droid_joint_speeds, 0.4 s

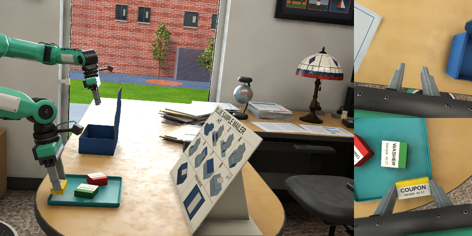R joints 87 84 -105 111 -106 60 -146, 510 -503 57, 26 -1 -97, -5 -100 0, 64. L joints 76 53 -77 112 70 -85 52, 593 248 142, 26 -2 -96, -10 -99 0, 32. Torso joints 554. Base. Camera 628 -1559 502, 19 96 -22, 98 -17 9

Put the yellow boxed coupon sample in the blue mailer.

[0.38, -0.35, -0.18, 0.30, -0.03, 0.28, 0.64, 0.50, 0.04, 0.00, -0.03, 0.00, 0.02, 0.00, 0.00, 0.71, -0.008, 0.000, 0.000, 0.000]
